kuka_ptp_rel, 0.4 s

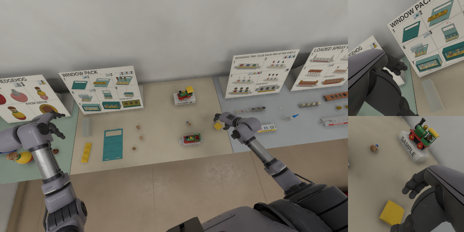R joints -24 33 106 38 -43 -13, 350 -397 54, 0 -1 -100, 95 31 0, 60, tips 15 9 125, 24 85 125, 5 85 125, -11 40 66, -27 38 59. L joints 24 24 90 24 -77 0, 592 425 250, 0 0 -100, -100 0 0, 96, tips 15 12 123, 26 -105 124, 5 -106 125, -16 -106 122, -40 -102 103. Torso joints 595. Base. Camera 212 -20 882, 34 -13 -93, -36 -93 0

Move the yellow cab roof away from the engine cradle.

R: PTP_REL {A1 1.02, A2 -1.60, A3 -2.25, A4 0.83, A5 0.61, A6 -2.83}
R: GRIP(54.1)
R: SET_thumb({thumb_x -0.1, thumb_y 3.8, thumb_z 0.0})
R: SET_index({index_x -0.1, index_y -3.5, index_z 0.0})
R: SET_middle({middle_x 0.0, middle_y -4.1, middle_z 0.0})
L: PTP_REL {A1 0.03, A2 0.05, A3 -0.02, A4 0.04, A5 0.00, A6 -0.02}
